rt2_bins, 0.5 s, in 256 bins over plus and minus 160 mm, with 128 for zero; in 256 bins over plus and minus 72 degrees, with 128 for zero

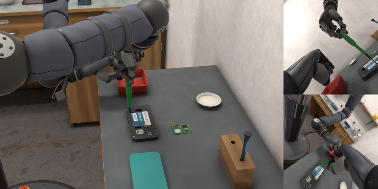R 420 -92 1021, 5 7 -100, -52 85 3, 3, tips 15 34 124, 16 59 125, 6 45 63, -10 43 56, -22 42 50. L 414 21 963, 84 25 -49, -51 3 -86, 0, tips 21 -44 80, 18 -48 125, 6 -43 74, -10 -40 67, -22 -39 60. Base. Camera 509 -868 1489, -6 83 -56, 100 7 -1

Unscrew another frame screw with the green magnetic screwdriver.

0 128 128 128 128 128 172 255 128 128 128 128 128 128 128 128 128 128 128 128 128 128 128 128 128 128 128 128 128 255 128 128 128 128 128 128 128 128 128 128 128 128 128 128 128 128 128 128
